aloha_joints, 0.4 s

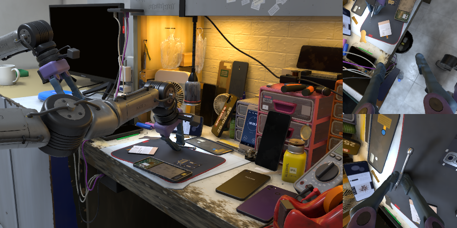R joints 80 1 -57 25 56 -61 -81, 792 -124 21, 51 18 -84, -83 -13 -54, 6. L joints 93 27 -75 97 -96 79 23, 535 34 159, 32 -35 -88, -74 -67 0, 73. Torso joints 20. Camera 111 -882 386, 63 73 -26, 76 -65 2
[1.626, 0.473, -1.317, 1.699, -1.673, 1.384, 0.396, 0.73, 1.394, 0.026, -0.988, 0.433, 0.980, -1.064, -1.422, 0.06, 0.020]

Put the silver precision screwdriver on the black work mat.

[1.626, 0.473, -1.317, 1.697, -1.673, 1.384, 0.395, 0.73, 1.397, 0.024, -0.987, 0.428, 0.981, -1.064, -1.424, 0.22, 0.020]
